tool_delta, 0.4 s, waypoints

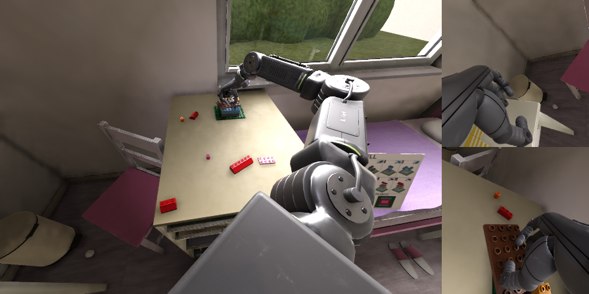R 32 365 609, -1 100 -2, -90 0 43, 17, tips 14 19 91, 15 58 92, 5 38 53, -9 36 47, -18 35 43. L -585 306 -29, 1 100 0, 77 0 -63, 22, tips 14 -16 90, 13 -63 92, 5 -37 63, -8 -34 55, -18 -33 50. Base. Head -45 48. Camera 1294, 0 74 67, 100 0 0

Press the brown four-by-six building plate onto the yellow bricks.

R412523513499498526485t501509497i501490496m500500501r500500500l500500500 L500500500500500500501t501500500i500500500m500500499r500500500l499500499 B500500500 E500500
